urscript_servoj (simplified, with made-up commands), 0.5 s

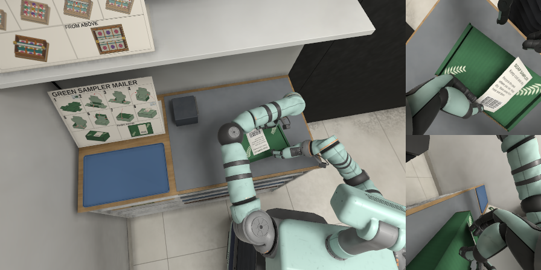R joints 67 12 -32 114 94 -107 -4, 420 110 133, 40 25 -88, -41 91 7, 34, tips 12 16 104, 17 63 105, 3 63 105. L joints 105 48 -83 85 139 -129 36, 527 195 108, -27 80 -54, -24 49 84, 0, tips 13 -32 105, 15 -40 105, 5 -37 56. Torso joints 164. Base. Camera 74 389 1060, 38 5 -93, 13 -99 0
right: servoj([1.1764, 0.2045, -0.5553, 1.9814, 1.6472, -1.8640, -0.0748])
right: rq_move(148)
right: set_thumb([0.012, 0.016, 0.104])
right: set_index([0.017, 0.063, 0.105])
right: set_middle([0.003, 0.063, 0.105])
left: servoj([1.8320, 0.8317, -1.4492, 1.4759, 2.4298, -2.2589, 0.6285])
left: rq_move(255)
left: set_thumb([0.013, -0.032, 0.105])
left: set_index([0.015, -0.040, 0.105])
left: set_middle([0.005, -0.037, 0.056])
set_torso([0.164])
set_base([0.000, 0.000, 0.0000])

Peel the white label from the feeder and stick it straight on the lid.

right: servoj([1.1839, 0.1898, -0.7207, 2.0445, 1.3458, -1.6125, -0.1408])
right: rq_move(149)
right: set_thumb([0.013, 0.016, 0.104])
left: servoj([1.8083, 0.7979, -1.4562, 1.4257, 2.4114, -2.2384, 0.6453])
left: rq_move(254)
left: set_thumb([0.015, -0.038, 0.103])
left: set_index([0.015, -0.038, 0.103])
left: set_middle([0.005, -0.037, 0.055])
set_base([0.000, 0.000, -0.0004])
